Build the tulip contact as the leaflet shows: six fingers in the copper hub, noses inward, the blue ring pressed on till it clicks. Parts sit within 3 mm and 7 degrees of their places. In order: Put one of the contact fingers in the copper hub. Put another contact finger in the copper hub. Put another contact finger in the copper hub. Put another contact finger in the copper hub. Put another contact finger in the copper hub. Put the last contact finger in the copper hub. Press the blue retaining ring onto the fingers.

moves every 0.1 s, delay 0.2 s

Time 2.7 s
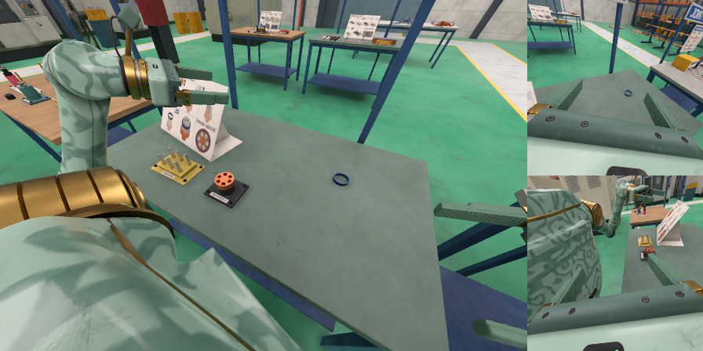C547 R551551267407519532531493595110e594597204 L475538352587524544543508410110e400587304

hold
L499501500500500501500
L497503501500500502489
L491510503501502508500
L483520506502503515485
L473531510502505522500
L464541513502507530485
L459548515502511535500
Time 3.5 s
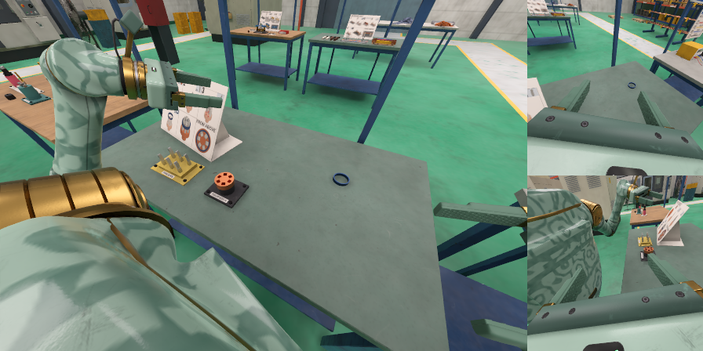C547 R551551267407519532531493595110e594597204 L467547355581542540536519409084e394582300

L456549516501513536484
L454549516499515536500
L453549515497517535485
L452549515495519535500e496470513
L452548515494520534489e503481519
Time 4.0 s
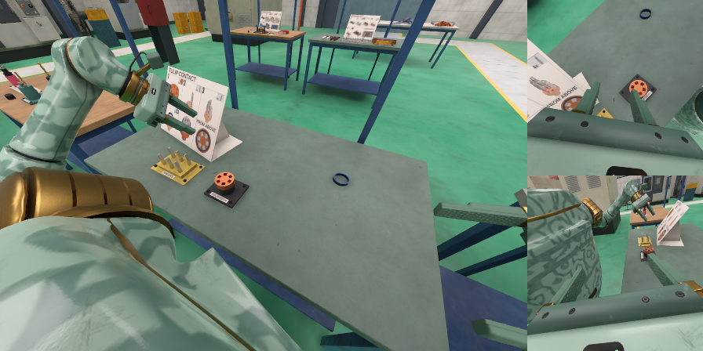C547 R551551267407519532531493595110e594597204 L443574363548585523493530405038e383561297

L456545514493518530500e506488520
L462541511492516525500e506491517
L472536507494512518500e506495514
L483529505496507511500e505501509
L491523503498503506500
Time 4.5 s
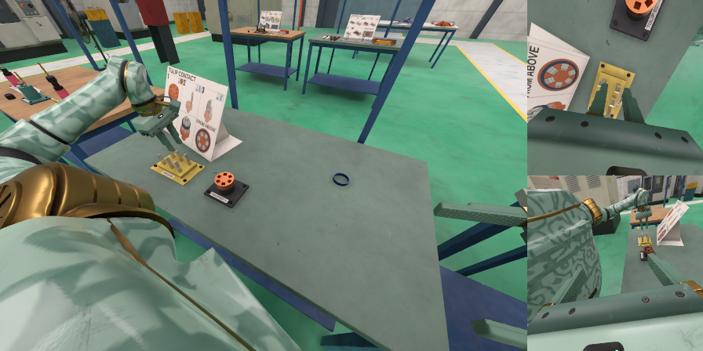C547 R551551267407519532531493595110e594597204 L422597370506600502453504412027e386555306

L497518501500501503500
L499512499
L500505499
L500502500
hold
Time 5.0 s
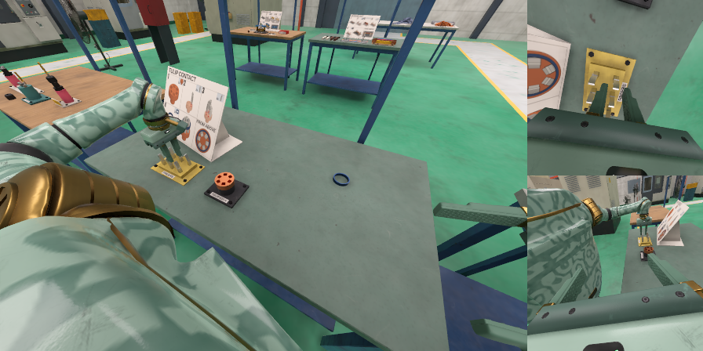C547 R551551267407519532531493595110e594597204 L420606371500600500450500413027e387557307

hold
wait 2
L501502498
L501506497
L501511497500500499500
L501515497
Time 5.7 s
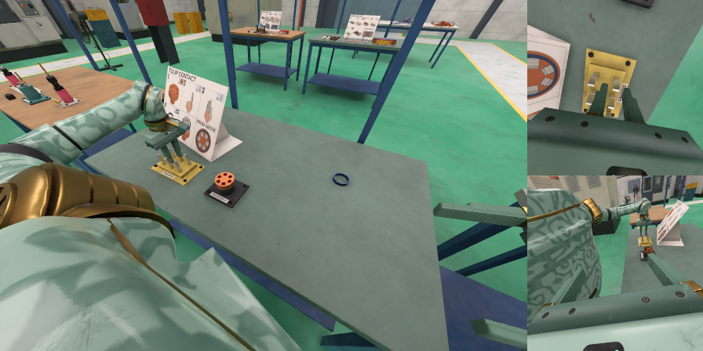C547 R551551267407519532531493595110e594597204 L420608370500600500450500413027e387558307

L500516498
L500516499
L500512499
L500507500
L500503500
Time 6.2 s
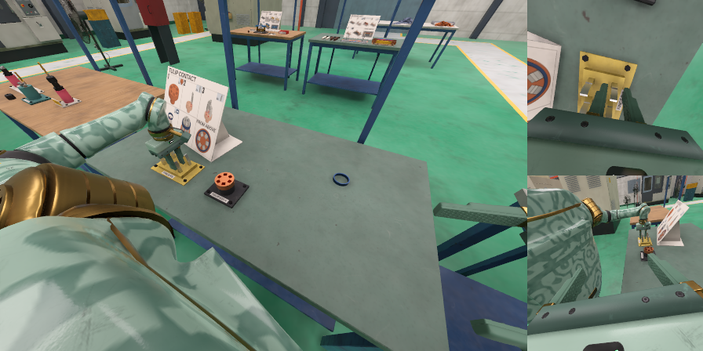C547 R551551267407519532531493595110e594597204 L420616370501600500450500413027e387560305

hold
hold
L500499500500500500473
hold
hold
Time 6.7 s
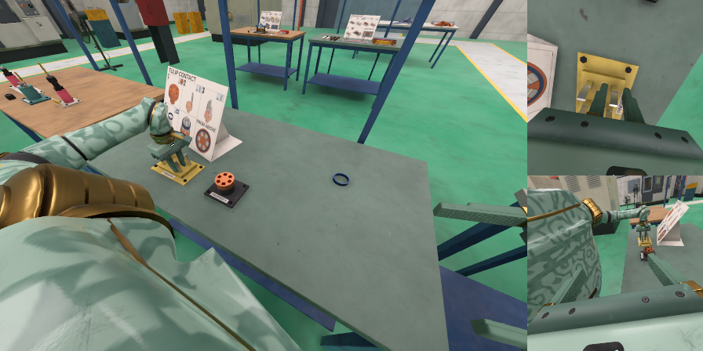C547 R551551267407519532531493595110e594597204 L420617370501600500450500413027e387561306

hold
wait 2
L500492499
L501482499500499500500
R500499499 L506470498500495500500
L514461496499490500500
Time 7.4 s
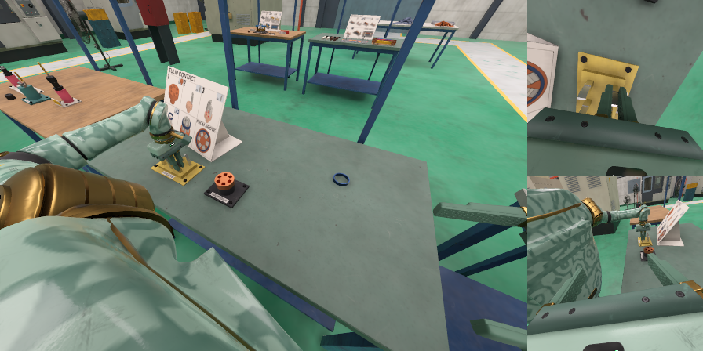C547 R551551267407519532531493595110e594597204 L420615369501600500451500413011e387559305

L531461491499480500500
L549466485500472500500
L560480482500468500500
L565494481499467499500
L567501481500467499500
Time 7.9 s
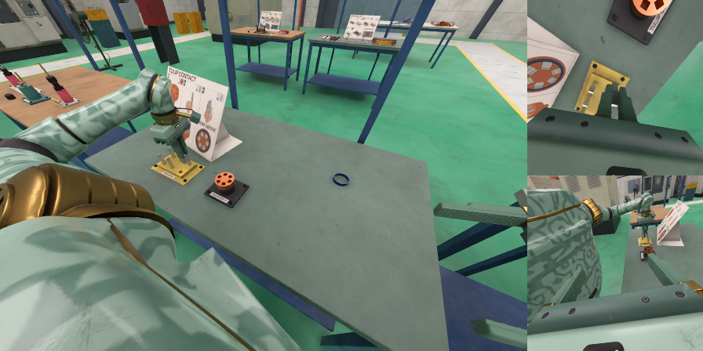C547 R551551267407519532531493595110e594597204 L437596365500600500483500401011e390555313

L565503481500468499500
L553504483500470498500
L540505487500474498500
L522504492500484498500
L508503497500493499500
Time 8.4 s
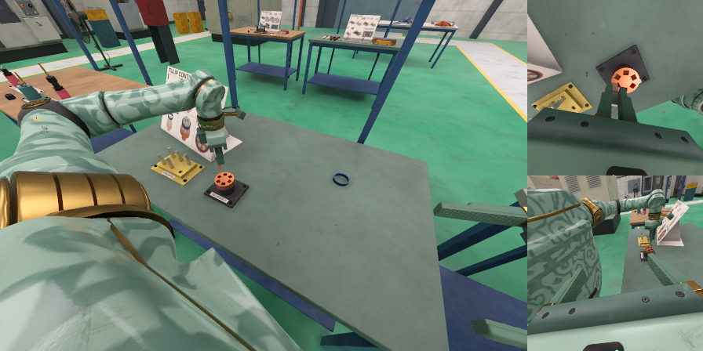C547 R551551267407519532531493595110e594597204 L469598355499600500541500409011e403541330

L502502499
hold
hold
hold
hold
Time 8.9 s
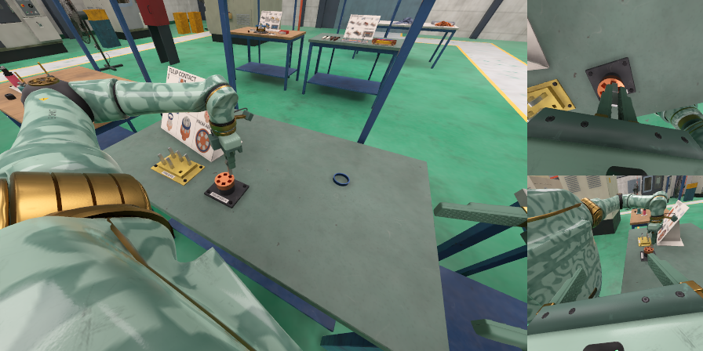C547 R551551267407519532531493595110e594597204 L473599354500600500550500414011e404539331

L499500500
L498501500
L498503500
L498506500
L499509500
L500510500
L500509500500499499500
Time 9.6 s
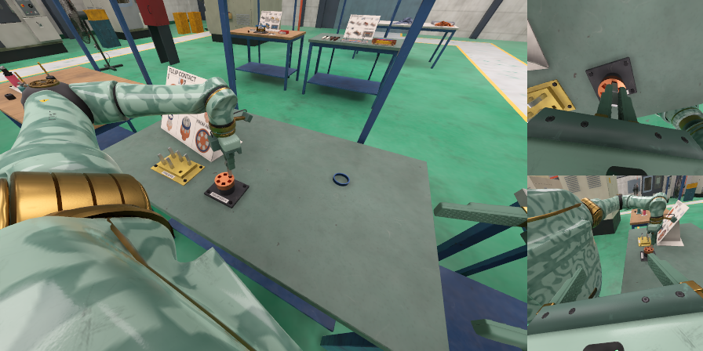C547 R551551267407519532531493595110e594597204 L472602354500600500550500414011e404540331

L500508499
L500506499500500500500
hold
L500501500
hold
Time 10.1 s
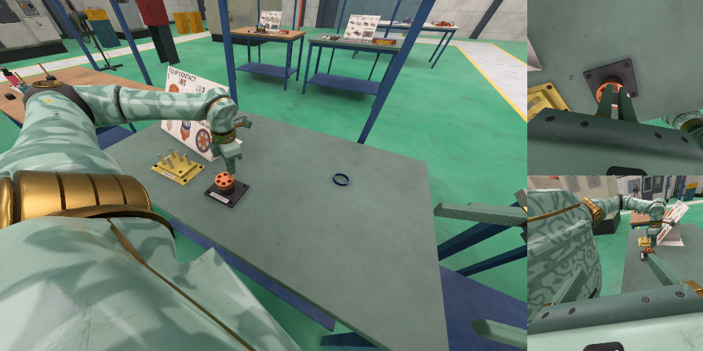C547 R551551267407519532531493595110e594597204 L472606354500600500551499414011e404539331

hold
L500501500500500500516
hold
hold
hold
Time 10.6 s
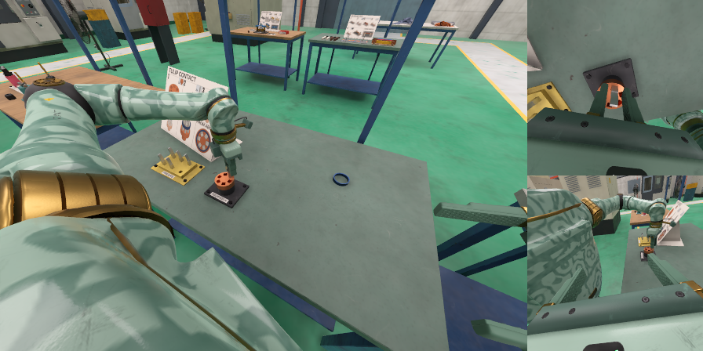C547 R551551267407519532531493595110e594597204 L472606354500600499551499414027e405539331

L500497499
L500494499
L500488500
L500479500
L495475502500504500500
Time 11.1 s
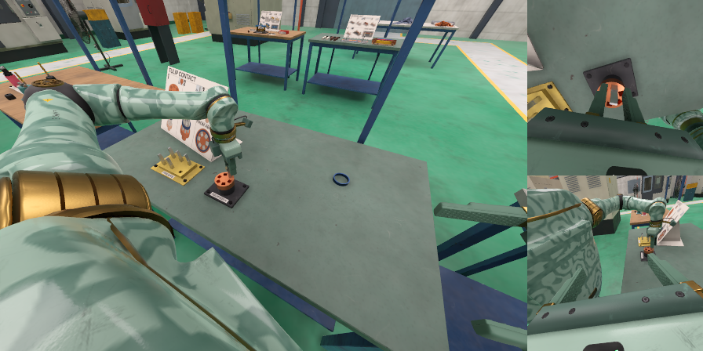C547 R551551267407519532531493595110e594597204 L472602354500600499551499414027e404539331

L488479506500510500500
L476487512500518500500
L461496521500526500500
L449504528500531501500
L442510531500533502500
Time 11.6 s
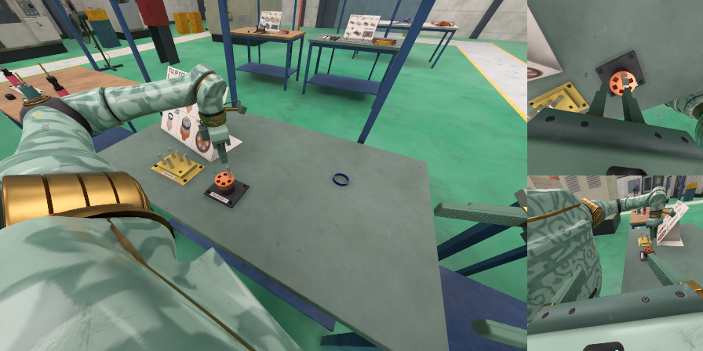C547 R551551267407518532531493595110e594597204 L462595360502600500527499404027e398549325

L442514531500533502500
L442518531500533501500
L449519527501530501500
L461520521501526501500
L475517513501519502500
